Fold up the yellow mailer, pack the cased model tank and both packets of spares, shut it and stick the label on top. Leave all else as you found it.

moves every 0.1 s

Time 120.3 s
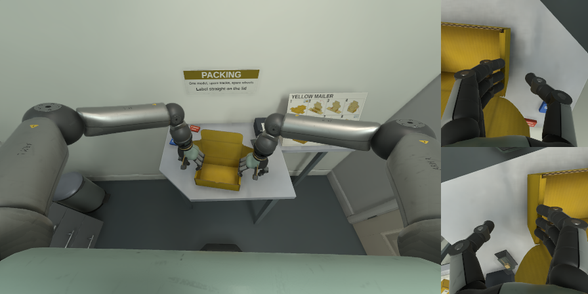C553 R538672344493600503402492517070t500456645i523543646m500544647r477542647e604574310 L467670355506600501402506517035t500528645i523476646m500475646r477475646e406569320 E501553

Rr500500499 L497506501m500499500r500499500
Rr500501500 L499511500
Rr500501500 L499512500
Rm500498500 L499512500500500501500i500498502m500499501
Ri500499502m500497500 L498512500i500497502r500499501
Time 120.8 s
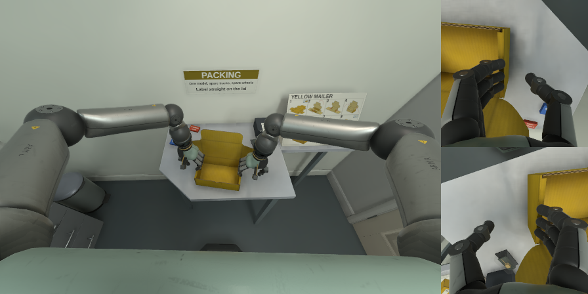C553 R538673345493600503402492517071t500456645i523544647m500544647r477543647e603574311 L467671357507600501402507518034t500528645i523477645m500476645r477475645e406570321 E501553

Li500496503m500498502
Li500495503m500497502r500498502
R501511498t500498500i500500502m500498500r500502500 L498511500t500502500i500493504m500495503r500496502
R501505498t500495500i500504502m500502500r500505500 L498505500t500505500i500488503m500490503r500491502e504498502
R502497497500499495500t500491500i500509502m500507500r500508500 L496497500t500509500i500483503m500486502r500487501
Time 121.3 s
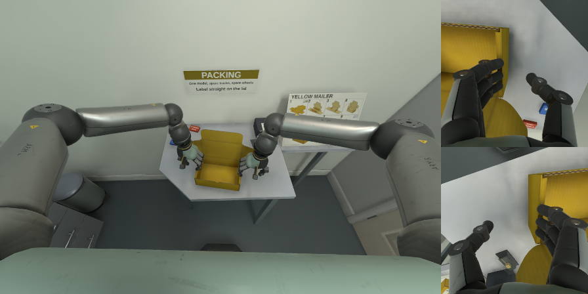C553 R539672344494600503402493517074t500453645i523545647m500545647r477546647e603574311 L466671356507600500402507517041t500530645i523472647m500472647r477471647e406569320 E501553

R506487495501495496500t500489500i500514501m500511500r500511500 L490490500t500511500i500479501m500482501r500483500
R512479492501490497500t500488500i500518499m500513500r500511500 L479483500t500512500i500478499m500481499r500487499
R525481489502480498500t500487500i500512498m500512500r500512500 L461484499502500500500t500512500i500489499m500490499r500491499
R536490489502469498500t500488500i500509499m500511500r500511500e525483486 L447490500t500513500i500495499m500493499r500492500
R535497508501462498500t500488499i500507499m500511499r500511499 L440495501501500500500t500513500i500496500m500494500r500491500
